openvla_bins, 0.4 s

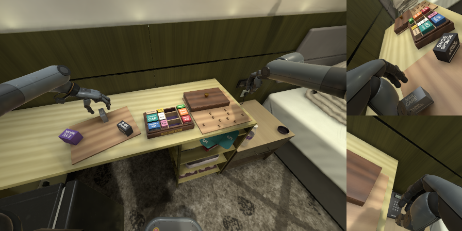R 431 -143 711, -1 69 72, 2 -72 69, 13, tips 17 32 124, 25 62 125, 6 62 124, -13 40 66. L -395 -36 689, 0 69 73, -86 37 -35, 63, tips 17 -7 124, 27 -86 125, 6 -86 125, -13 -40 66. Base. Camera 561, 0 -69 -73

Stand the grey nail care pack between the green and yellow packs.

128 128 128 128 128 128 35 128 128 128 128 128 128 128 128 128 128 128 128 128 137 137 128 128 128 97 128 117 128 127 136 127 128 141 127 128 128 128 128 128 128
